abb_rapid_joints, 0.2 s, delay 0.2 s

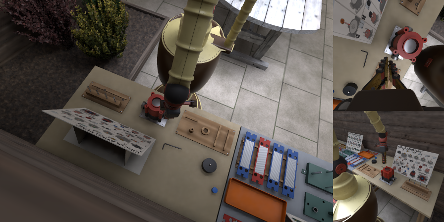R joints -8 6 38 101 -3 42 73, 476 58 956, -12 -5 -99, -88 -45 13, 1. Torso joints 260. Base. Camera 827 124 1756, -41 -9 -91, -39 92 8
MoveAbsJ [-8.4,6.0,37.7,101.0,-2.8,42.4,73.3], vmax, fine, tool0;
g_MoveTo 0.8;
Set_torso [259.9];
Set_base [0.0,0.0,0.0];

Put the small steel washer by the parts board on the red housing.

MoveAbsJ [-1.3,-0.3,39.9,107.5,-0.9,32.8,48.4], vmax, fine, tool0;
g_MoveTo 0.0;
